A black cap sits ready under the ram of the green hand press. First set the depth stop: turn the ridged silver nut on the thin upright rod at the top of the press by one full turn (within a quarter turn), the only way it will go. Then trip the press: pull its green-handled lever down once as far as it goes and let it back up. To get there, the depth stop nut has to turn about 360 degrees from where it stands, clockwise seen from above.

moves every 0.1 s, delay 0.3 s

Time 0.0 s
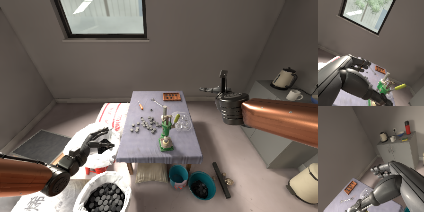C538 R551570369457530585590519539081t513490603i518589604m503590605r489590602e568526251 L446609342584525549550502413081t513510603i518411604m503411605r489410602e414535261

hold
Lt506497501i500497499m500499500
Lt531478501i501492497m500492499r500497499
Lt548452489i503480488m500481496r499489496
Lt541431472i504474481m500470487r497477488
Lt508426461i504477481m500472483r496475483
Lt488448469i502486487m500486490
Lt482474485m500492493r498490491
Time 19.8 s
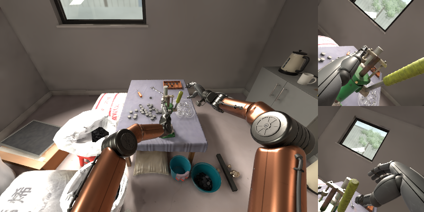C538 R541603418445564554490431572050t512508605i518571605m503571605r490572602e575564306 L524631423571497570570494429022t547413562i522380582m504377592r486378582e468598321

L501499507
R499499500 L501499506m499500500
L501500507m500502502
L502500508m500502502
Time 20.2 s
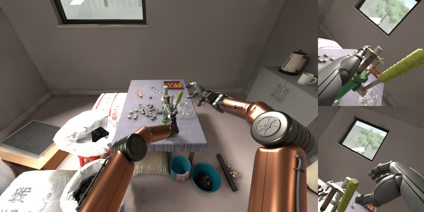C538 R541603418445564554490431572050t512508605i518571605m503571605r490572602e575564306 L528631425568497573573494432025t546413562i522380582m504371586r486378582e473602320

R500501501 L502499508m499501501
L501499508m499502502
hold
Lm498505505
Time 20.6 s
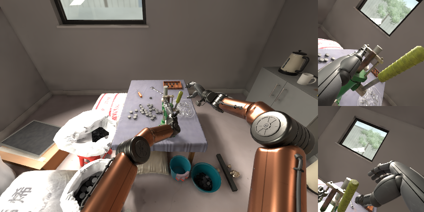C538 R540603419445564554490431572050t512508605i518571605m503571605r490572602e575564307 L529631427566498575575494434026t546413562i522380582m505369583r486378582e477605320

Lm498504505
Lm498506507
L498499506
Lm498507508
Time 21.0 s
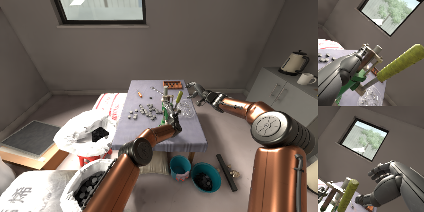C538 R541603418445564554490431572050t512508605i518571605m503571605r490572602e575564307 L529631427565498576576494435027t546413562i522380582m505368581r486378582e477605319

L498499506
L497499506m497507508
L496499506m497508509
L496499506m497508509
L496499506m497508509
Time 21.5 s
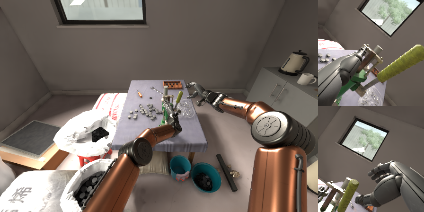C538 R541603418445564554490431572050t512508605i518571605m503571605r490572602e575564307 L529631427565498576576494435026t546413562i522380582m504369582r486378582e477605319

L496500506501507500500m498506507
L496500505501509499500m498507507
L495499504501510499500
L495499503501512499500m498507507
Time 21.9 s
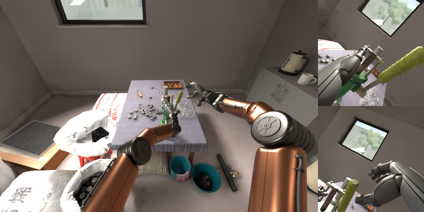C538 R541603418445564554490431572050t512508605i518571605m503571605r490572602e575564307 L528631427565498576576494435025t546413562i522380582m503371585r486378582e476604320

L495499502501515499500m498507508
L494499501501518499500
L494499501501519499500
L494500500500520499500m499506506
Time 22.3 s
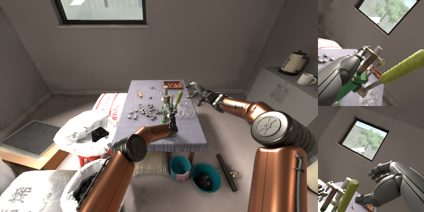C538 R541603418445564554490431572050t512508605i518571605m503571605r490572602e575564307 L526631426571498571571494429025t546413562i522380582m503372586r486378582e469600321

L494499499500521499500
R500501502 L494500498501521499500
L494499498501521499500
L495499498500521499500m498505505
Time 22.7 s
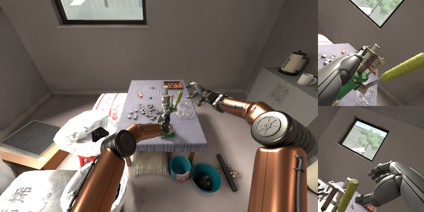C538 R541603418445564554490431572050t512508605i518571605m503571605r490572602e575564307 L523631423583498556556494417025t546413562i522380582m504372586r486378582e459598322

L495500497500520499500m498504505
L495501497500519499500
L495501497500518499500
L496501497500516499500
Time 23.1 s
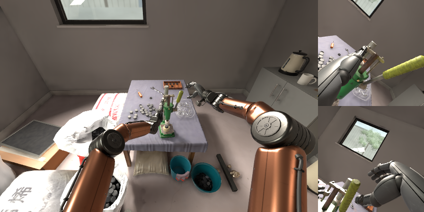C538 R541603418445564554490431572050t512508605i518571605m503571605r490572602e575564306 L518631422593498536536495407024t546413562i522380582m504372587r486378582e450601322

L499501497500514499500
L502501497499512499500
Lm497502502
hold
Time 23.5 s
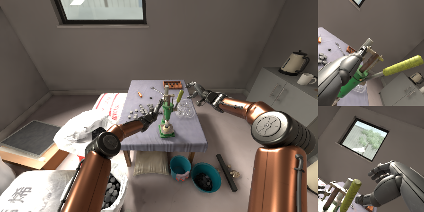C538 R541603418445564554490431572050t512508605i518571605m503571605r490572602e575564306 L514631421598497520520495402024t546413562i522380582m505374589r486378582e449603322

Lm496502502
Lm496502501
L506501498m495502501
L506501496m495502501
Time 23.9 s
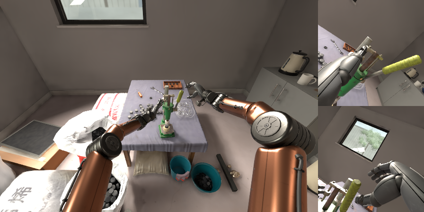C538 R541603418445564554490431572050t512508605i518571605m503571605r490572602e575564306 L513631420599498515515494401024t546413562i522380582m505373588r486378582e449603322

L505500495m495502501
L505500495
L505500495m496501501
L504500495m497500501
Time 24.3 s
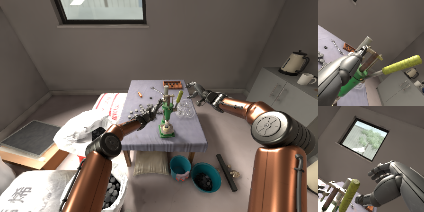C538 R541603418445564554490431572050t512508605i518571605m503571605r490572602e575564306 L513631420599498515515494401025t546413562i522380582m504371585r486378582e448602322

L502500495m498501501
L500501494m498502503
R501500500 L497501494500501500500m499504505
L492499492500497502500
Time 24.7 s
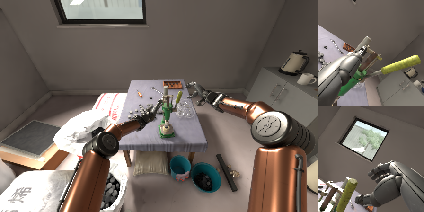C538 R541603418445564554490431572050t512508605i518571605m503571605r490572602e575564306 L512631418599497514514494401026t546413562i522380582m502369582r486378582e447601322

L489497492499491504500m502503504
L488497494499487505500m503500501
L489499499498485506500m502499499
R500500500 L490500505498484507500
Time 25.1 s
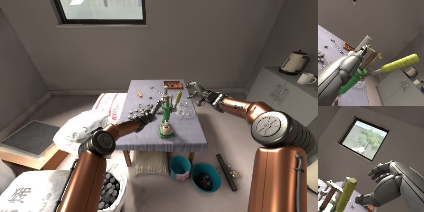C538 R541603418445564554490431572050t512508605i518571605m503571605r490572602e575564306 L510631416598499518518494402024t546413562i522380582m501372586r486378582e440597320

L492500510498484507500
L492500514498483507500
L493500517498483506500
L494500519498483506500
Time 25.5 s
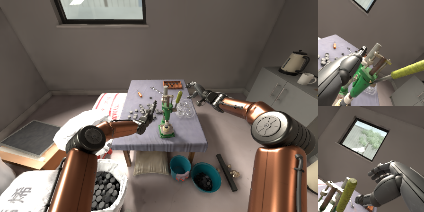C538 R541603418445564554490431572050t512508605i518571605m503571605r490572602e575564306 L505631417591509540540494409025t546413562i522380582m503372586r486378582e440589319

L494500518498483506500
L494499515498484506500
L495499512499487505500
L496499508499490504500
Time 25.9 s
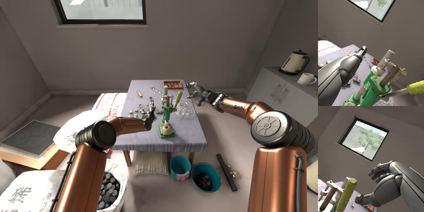C538 R541603418445564554490431572050t512508605i518571605m503571605r490572602e575564306 L502632425578518560562497421025t546413562i522380582m503371586r486378582e453585320

L497500504499493502500
hold
hold
hold
